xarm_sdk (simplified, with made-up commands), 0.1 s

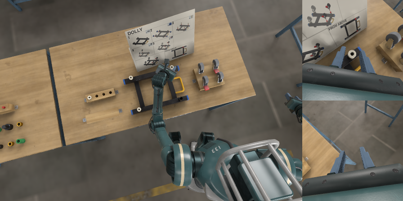R 393 -421 1060, 64 -25 -73, -36 -93 0, 38. L 594 229 974, 65 -38 -66, -50 -86 0, 37. Base. Camera 196 344 1990, 17 1 -98, 2 -100 0
right.set_servo_cartesian([392.7, -420.9, 1060.3, 179.8, -43.3, -21.1])
right.set_gripper_position(296)
left.set_servo_cartesian([593.6, 228.7, 973.6, 179.9, -48.7, -30.2])
left.set_gripper_position(288)
base.move(0.0, 0.0, 0.0)

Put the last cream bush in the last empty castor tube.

right.set_servo_cartesian([392.7, -420.7, 1060.4, 179.8, -43.3, -21.1])
left.set_servo_cartesian([582.8, 266.0, 988.7, 179.5, -48.3, -25.9])
base.move(0.0, 0.1, 0.0)
